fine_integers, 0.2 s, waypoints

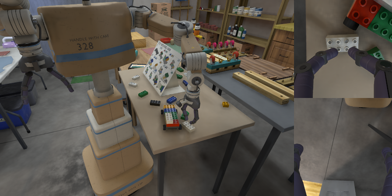R 319 -261 306, 0 0 -100, 0 100 0, 126, tips 0 -74 146, 0 74 147. L 480 285 56, -1 0 -100, -100 -1 1, 16, tips 0 16 146, 0 -16 147. Base. Camera 933 -205 604, -73 41 -54, 50 86 -3
31904,-26070,30617,-1,-31405,-14,12610,0,-7440,14611,0,7366,14673,48037,28482,5560,22339,-22037,-79,1567,0,1634,14597,0,-1593,14674,0,0,0

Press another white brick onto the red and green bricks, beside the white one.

31922,-26116,30605,-1,-31412,-12,12610,0,-7436,14613,0,7361,14675,48153,28416,4495,22336,-22077,-46,1577,0,1659,14605,0,-1628,14685,3,-3,-4
